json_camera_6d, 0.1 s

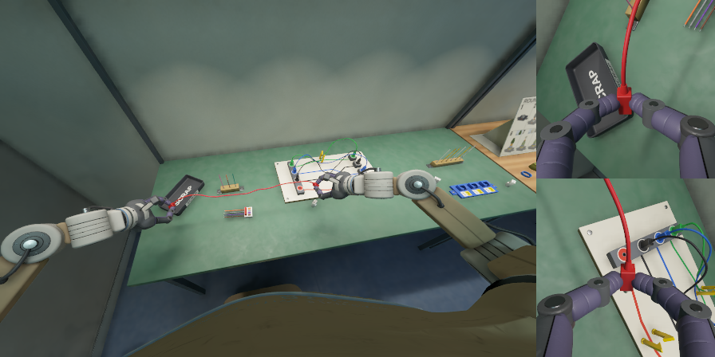R 188 27 676, -41 4 91, 33 -93 19, 6, tips 0 -10 146, 0 13 146. L -340 97 619, 20 -5 98, 60 80 -8, 6, tips 0 11 145, 0 -12 146. Base. Camera 1487, 0 -62 -78
{"right": {"position": [0.188, 0.027, 0.676], "rotation": [-0.852, -0.376, -0.365, 0.328, -0.926, 0.189], "gripper": 0.006, "thumb": [0.000, -0.010, 0.146], "index": [0.000, 0.013, 0.146]}, "left": {"position": [-0.340, 0.097, 0.619], "rotation": [0.776, -0.602, -0.186, 0.598, 0.797, -0.084], "gripper": 0.006, "thumb": [0.000, 0.011, 0.145], "index": [0.000, -0.012, 0.146]}, "base": [0.000, 0.000, 0.000]}

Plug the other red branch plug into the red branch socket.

{"right": {"position": [0.187, 0.027, 0.676], "rotation": [-0.852, -0.375, -0.364, 0.327, -0.926, 0.189], "gripper": 0.000, "thumb": [0.000, 0.013, 0.133], "index": [0.000, -0.024, 0.123]}, "left": {"position": [-0.341, 0.098, 0.619], "rotation": [0.777, -0.602, -0.185, 0.598, 0.797, -0.083], "gripper": 0.000, "thumb": [0.000, -0.012, 0.132], "index": [0.000, 0.023, 0.124]}, "base": [0.002, -0.013, 0.000]}
